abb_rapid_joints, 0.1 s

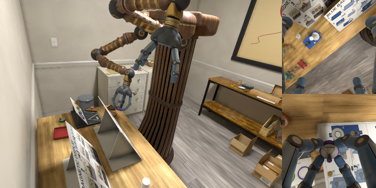R joints 29 63 -125 131 17 -79 70, 431 71 136, 41 29 -86, 57 66 49, 41, tips 0 -30 179, 31 -1 178, 1 31 178, -30 0 178. L joints -25 108 73 124 -102 -96 -12, 490 507 581, 21 -1 -98, 0 -100 1, 195, tips 0 110 179, 110 0 179, 0 -110 179, -110 0 179. Torso joints 514. Base. Camera 930 1009 772, -54 -73 -43, -83 55 10
T_ROB_R: MoveAbsJ [28.9,63.1,-124.9,130.5,16.9,-79.2,69.7], vmax, fine, tool0;
T_ROB_R: g_MoveTo 41.4;
T_ROB_R: Set_thumb [0.0,-30.0,178.7];
T_ROB_R: Set_index [31.3,-0.6,178.4];
T_ROB_R: Set_middle [0.6,31.0,178.4];
T_ROB_R: Set_ring [-30.0,0.1,178.4];
T_ROB_L: MoveAbsJ [-24.8,108.2,73.2,124.5,-102.3,-96.2,-12.3], vmax, fine, tool0;
T_ROB_L: g_MoveTo 195.4;
T_ROB_L: Set_thumb [0.0,109.8,178.8];
T_ROB_L: Set_index [109.9,0.0,178.8];
T_ROB_L: Set_middle [0.0,-109.9,178.8];
T_ROB_L: Set_ring [-109.8,0.0,178.8];
Set_torso [513.9];
Set_base [0.0,0.0,0.0];

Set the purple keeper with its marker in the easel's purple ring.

T_ROB_R: MoveAbsJ [37.6,66.9,-133.0,134.4,4.6,-75.8,71.7], vmax, fine, tool0;
T_ROB_R: g_MoveTo 26.5;
T_ROB_R: Set_thumb [0.0,-19.8,174.4];
T_ROB_R: Set_index [17.1,-0.9,171.6];
T_ROB_R: Set_middle [0.2,16.6,172.2];
T_ROB_R: Set_ring [-16.8,0.0,172.4];
T_ROB_L: MoveAbsJ [-24.8,108.2,73.1,124.4,-102.4,-96.2,-12.2], vmax, fine, tool0;
Set_torso [512.5];
Set_base [0.0,-0.3,0.0];
